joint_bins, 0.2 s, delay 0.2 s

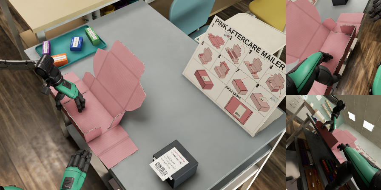R joints -18 33 12 123 79 -41 -57, 437 -224 823, 47 25 -85, 58 63 51, 96, tips 15 -37 107, 21 130 107, 4 130 108, -13 131 104, -31 125 83. L joints 68 27 -60 87 60 -83 19, 534 53 857, -31 10 -95, -80 51 32, 70, tips 21 -23 125, 21 -106 124, 4 -111 124, -12 -107 122, -28 -104 102. Torso joints 228. Base. Camera 324 -758 1895, 38 50 -78, 80 -60 0

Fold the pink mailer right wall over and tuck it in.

141 102 127 94 164 121 56 255 128 128 128 128 128 128 128 128 128 128 128 128 128 128 128 128 128 128 128 128 128 128 201 128 128 128 128 128 128 128 128 128 128 128 128 128 128 128 128 128 128 128
